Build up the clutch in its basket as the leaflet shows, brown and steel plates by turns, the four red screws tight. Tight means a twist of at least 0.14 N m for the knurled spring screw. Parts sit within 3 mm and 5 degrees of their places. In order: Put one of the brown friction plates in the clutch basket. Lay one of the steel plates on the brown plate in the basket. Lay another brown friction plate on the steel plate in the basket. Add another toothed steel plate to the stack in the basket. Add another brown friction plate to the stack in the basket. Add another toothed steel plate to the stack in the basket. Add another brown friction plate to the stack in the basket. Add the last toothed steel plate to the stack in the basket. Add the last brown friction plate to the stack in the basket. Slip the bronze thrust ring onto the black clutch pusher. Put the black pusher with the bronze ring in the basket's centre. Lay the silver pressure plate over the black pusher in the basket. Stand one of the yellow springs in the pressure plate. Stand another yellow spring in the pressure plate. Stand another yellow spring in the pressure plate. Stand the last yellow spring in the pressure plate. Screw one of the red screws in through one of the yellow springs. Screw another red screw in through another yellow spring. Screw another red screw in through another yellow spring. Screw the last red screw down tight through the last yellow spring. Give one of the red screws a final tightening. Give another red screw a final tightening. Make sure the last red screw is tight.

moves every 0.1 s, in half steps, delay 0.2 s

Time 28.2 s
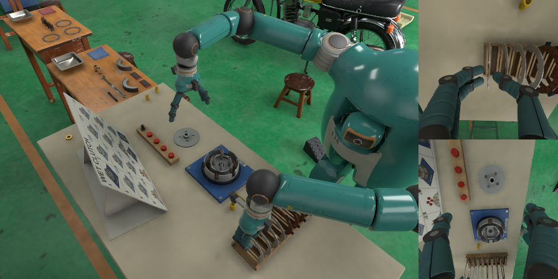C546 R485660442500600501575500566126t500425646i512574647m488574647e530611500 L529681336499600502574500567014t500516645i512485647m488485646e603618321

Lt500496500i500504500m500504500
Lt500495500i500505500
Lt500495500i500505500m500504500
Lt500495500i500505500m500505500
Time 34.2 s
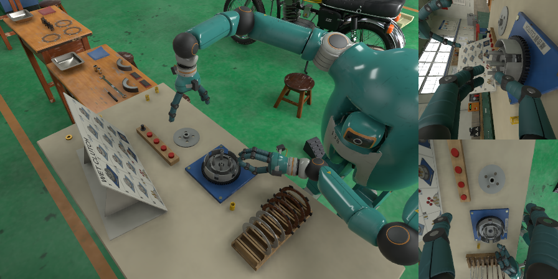C546 R485659442500600501575500566126t500425646i512574647m488574647e530611500 L531686404405519526519598499018t500520646i512485646m488485646e611657322

L531468422511462434500e494400472
L531468422511460432500e499410476
L530466420512460433500e506422478
L530466417513460430500
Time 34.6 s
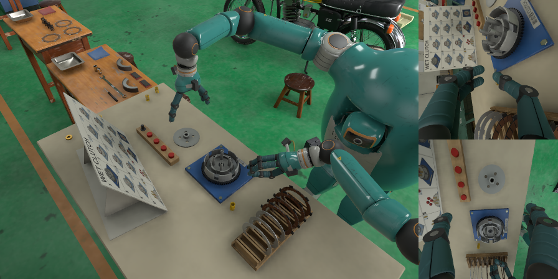C546 R485659442500600501575500566126t500425646i512574647m488574647e530611500 L538680387418557506557580517014t500516646i512485646m488485646e610640315

L531464412513458428500
L531462412512456426500
L531464414513458428500
L523476430514464439500
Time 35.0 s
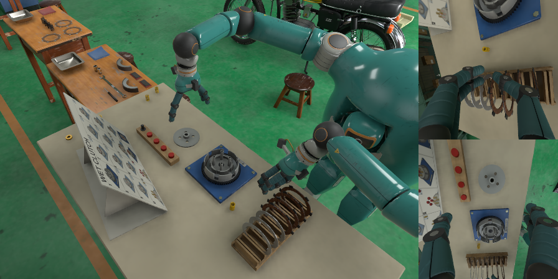C546 R485659442500600501575500566126t500425646i512574647m488574647e530611500 L546674369456590495579541545014t500516646i512485646m488485646e612624311

L513496458514472455500
L506510481511480472500
L502508493506490488500
hold
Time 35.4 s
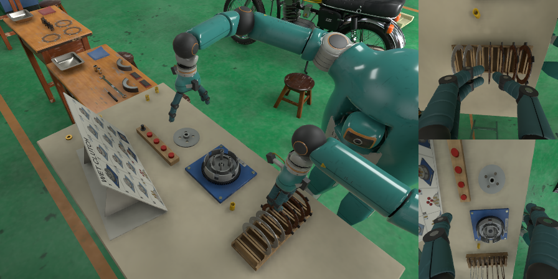C546 R485660442500600501575500566126t500425646i512574647m488574647e530611500 L552671357495600500576504565014t500516646i512485646m488485646e612619311

L500500500500500500500
hold
hold
hold
L502516499
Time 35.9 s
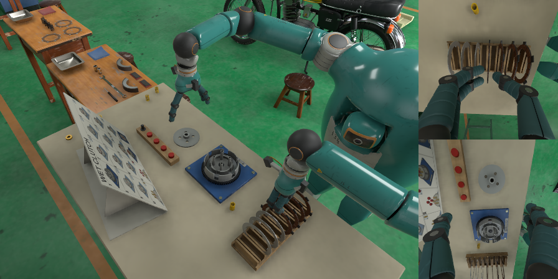C546 R485659442500600501575500566126t500425646i512574647m488574647e530611500 L552671357498600502574500567014t500516646i512485646m488485646e612620311

L502534499
L502542499
L502538499
L502522499
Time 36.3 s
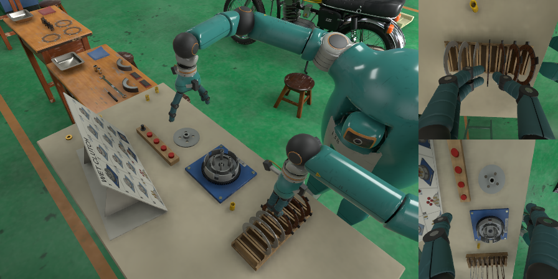C546 R485660442500600501575500566126t500425646i512574647m488574647e530611500 L552676357498600502574500567014t500516646i512485646m488485646e612622311

L500508500
hold
hold
hold
Lt500495500i500504500m500504500
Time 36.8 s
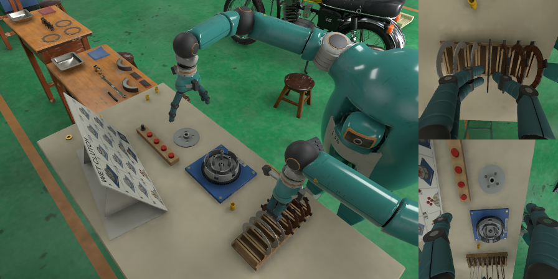C546 R485659442500600501575500566126t500425646i512574647m488574647e530611500 L552680356498600502574500567014t500516646i512485646m488485646e612625311

Li500505500
Lt500495500m500504500
Lt500495500i500505500m500505500
Lt500495500i500505500
Lt500495500i500505500m500505500
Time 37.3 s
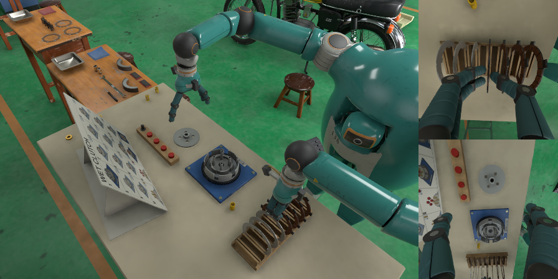C546 R485659442500600501575500566126t500425646i512574647m488574647e530611500 L552680356498600502574500567006t500512646i512489647m488488646e612625311

Lt500499500i500501500m500505500
Lt500493497i500505498m500504498
Lt500482490i500514493m500512494
Lt500472482i500521488m500519488
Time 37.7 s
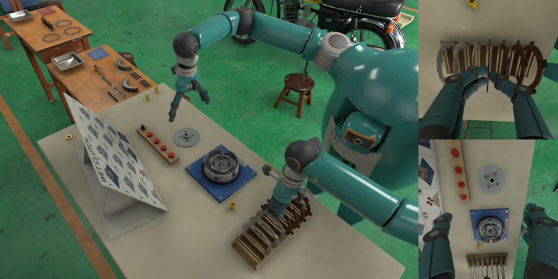C546 R485659442500600501575500566126t500425646i512574647m488574647e530611500 L552680356498600502574500567000t500509647i512492647m488492647e612625311

Lt500471481i500523487m500522488
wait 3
L500496500
L500480500
L500458500
